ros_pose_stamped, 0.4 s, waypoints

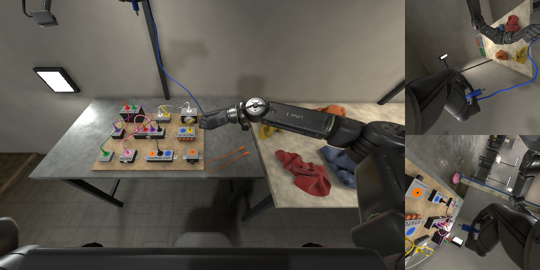R 524 2 244, 66 63 -42, -69 72 -1, 1, tips 13 29 90, 16 47 91, 5 38 52, -9 35 47, -18 35 43. L 542 142 585, 86 -32 -40, 31 95 -9, 1, tips 14 -29 90, 15 -48 92, 5 -38 52, -8 -36 46, -18 -35 42. Base. Head 0 50. Camera 131 1 621, 64 0 -77, 0 -100 0
right_pose: {position: {x: 0.5240, y: 0.0017, z: 0.2442}, orientation: {x: -0.318, y: 0.779, z: 0.198, w: 0.502}}
right_gripper: {position: 0.0008}
right_thumb: {thumb_x: 0.0135, thumb_y: 0.0294, thumb_z: 0.0897}
right_index: {index_x: 0.0159, index_y: 0.0473, index_z: 0.0906}
right_middle: {middle_x: 0.0053, middle_y: 0.0383, middle_z: 0.0524}
right_ring: {ring_x: -0.0088, ring_y: 0.0353, ring_z: 0.0470}
right_little: {little_x: -0.0183, little_y: 0.0353, little_z: 0.0430}
left_pose: {position: {x: 0.5418, y: 0.1422, z: 0.5853}, orientation: {x: 0.106, y: 0.829, z: -0.122, w: 0.536}}
left_gripper: {position: 0.0011}
left_thumb: {thumb_x: 0.0139, thumb_y: -0.0293, thumb_z: 0.0899}
left_index: {index_x: 0.0152, index_y: -0.0484, index_z: 0.0918}
left_middle: {middle_x: 0.0051, middle_y: -0.0376, middle_z: 0.0520}
left_ring: {ring_x: -0.0084, ring_y: -0.0359, ring_z: 0.0465}
left_little: {little_x: -0.0184, little_y: -0.0354, little_z: 0.0424}
base: {forward: 0.0000, left: 0.0000, turn_left: 0.000}
head: {pan: 0.001, tilt: 0.873}

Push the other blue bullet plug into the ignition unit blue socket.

right_pose: {position: {x: 0.5345, y: -0.0261, z: 0.2431}, orientation: {x: -0.278, y: 0.794, z: 0.197, w: 0.503}}
right_gripper: {position: 0.0000}
right_thumb: {thumb_x: 0.0162, thumb_y: 0.0439, thumb_z: 0.0813}
right_index: {index_x: 0.0183, index_y: 0.0339, index_z: 0.0818}
right_middle: {middle_x: 0.0053, middle_y: 0.0379, middle_z: 0.0528}
right_ring: {ring_x: -0.0085, ring_y: 0.0350, ring_z: 0.0470}
right_little: {little_x: -0.0178, little_y: 0.0349, little_z: 0.0431}
left_pose: {position: {x: 0.5820, y: 0.1729, z: 0.4903}, orientation: {x: 0.126, y: 0.833, z: -0.131, w: 0.522}}
left_gripper: {position: 0.0002}
left_thumb: {thumb_x: 0.0151, thumb_y: -0.0366, thumb_z: 0.0866}
left_index: {index_x: 0.0165, index_y: -0.0412, index_z: 0.0878}
left_middle: {middle_x: 0.0051, middle_y: -0.0377, middle_z: 0.0524}
left_ring: {ring_x: -0.0089, ring_y: -0.0353, ring_z: 0.0470}
left_little: {little_x: -0.0179, little_y: -0.0347, little_z: 0.0432}
base: {forward: 0.0001, left: 0.0003, turn_left: 0.000}
head: {pan: -0.002, tilt: 0.874}
